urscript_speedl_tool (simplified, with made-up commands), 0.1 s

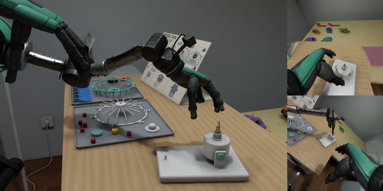R -168 121 448, -1 100 1, 92 0 39, 96, tips 15 -12 123, 21 106 124, 4 106 125, -13 107 122, -28 104 102. L 170 287 661, 26 86 -44, -79 -8 -61, 91, tips 15 6 124, 24 -100 125, 6 -100 125, -10 -40 66, -21 -39 60. Base. Camera 442, 0 34 94, 100 1 0

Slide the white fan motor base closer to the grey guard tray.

right: speedl(in_tool([0.000, 0.000, 0.000, 0.00, 0.00, 0.00]), a=5)
right: rq_move(0)
right: set_thumb([0.000, 0.000, 0.000])
right: set_index([0.000, 0.000, 0.000])
right: set_middle([0.000, 0.000, 0.000])
right: set_ring([0.000, 0.000, 0.000])
right: set_little([0.000, 0.000, 0.000])
left: speedl(in_tool([-0.017, -0.028, 0.106, 0.00, 0.00, 0.00]), a=5)
left: rq_move(12)
left: set_thumb([0.000, 0.000, 0.000])
left: set_index([0.000, 0.000, 0.000])
left: set_middle([0.000, 0.000, 0.000])
left: set_ring([0.000, 0.000, 0.000])
left: set_little([0.000, 0.000, 0.000])
set_base([0.000, 0.000, 0.00])
